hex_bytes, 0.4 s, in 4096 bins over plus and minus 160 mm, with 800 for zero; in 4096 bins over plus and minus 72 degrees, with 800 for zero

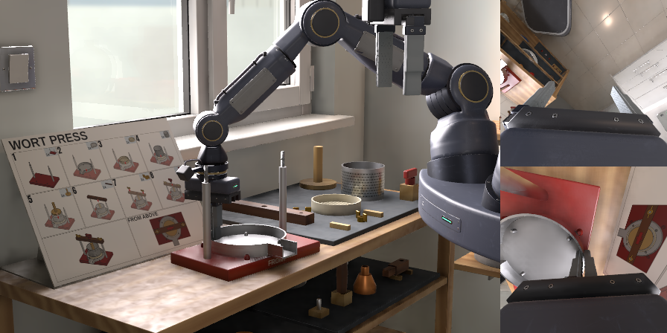R -80 448 1622, 1 100 -1, -86 1 50, 4. L 191 84 1037, 0 100 0, 12 0 -99, 110. Base. Camera 490, 0 18 98, 100 1 0

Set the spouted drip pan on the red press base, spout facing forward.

8007FF8007FA7FF80AD6D800800800800800800000800800800
